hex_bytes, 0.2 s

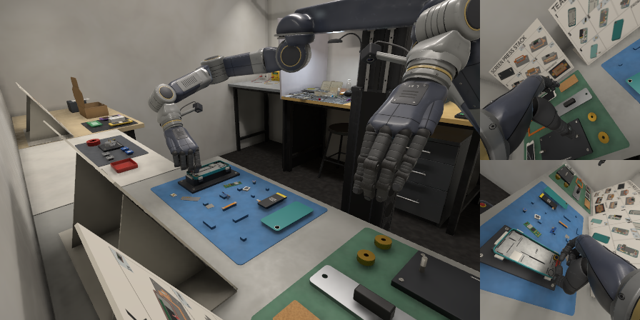R -162 342 755, 0 100 0, 57 0 -82, 3, tips 18 33 106, 19 58 108, 6 43 68, -10 41 61, -21 40 55. L 208 194 387, 0 100 0, 77 0 63, 96, tips 15 12 123, 21 -106 124, 4 -106 125, -13 -107 122, -28 -104 102. Base. Camera 386, -2 38 93, 100 5 0

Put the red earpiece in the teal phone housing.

7FC7F9821800800800FFF800800800800800800800800800800800800800800800800800800800800800000800800800800800800800800800800800800800800800800800800
